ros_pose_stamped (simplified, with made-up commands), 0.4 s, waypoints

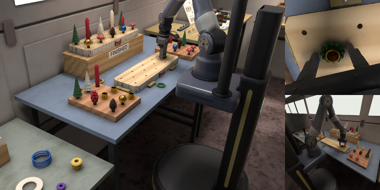R 398 -174 57, 0 0 -100, -16 99 0, 60. Base. Camera -281 1282 680, 42 -76 -49, -86 -50 4
pose: {position: {x: 0.3980, y: -0.1740, z: 0.0567}, orientation: {x: 0.081, y: -0.997, z: 0.000, w: 0.001}}
gripper: {position: 0.0598}
base: {forward: 0.0000, left: 0.0000, turn_left: 0.000}

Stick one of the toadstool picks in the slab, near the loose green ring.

pose: {position: {x: 0.3962, y: -0.1808, z: 0.0817}, orientation: {x: 0.080, y: -0.997, z: 0.000, w: -0.001}}
base: {forward: 0.0000, left: -0.0001, turn_left: 0.000}
